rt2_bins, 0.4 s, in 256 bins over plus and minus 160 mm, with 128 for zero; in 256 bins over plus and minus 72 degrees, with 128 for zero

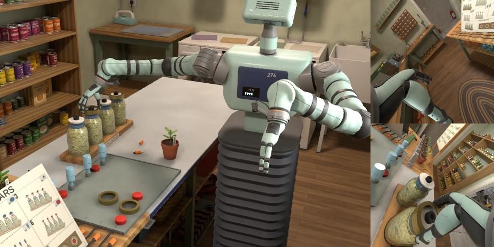R 83 -758 189, -4 -4 -100, 83 -55 -1, 68, tips 12 1 105, 18 81 106, 3 81 105. L 554 109 323, 0 0 -100, -100 0 0, 81, tips 13 10 103, 18 -89 104, 3 -90 105. Base. Camera 1678 261 901, -87 -31 -39, -34 94 2

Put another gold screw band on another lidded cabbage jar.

0 129 127 128 128 128 42 89 128 128 128 128 128 128 128 128 128 128 128 128 128 128 128 0 128 128 128 128 128 128 128 128 128 128 128 128
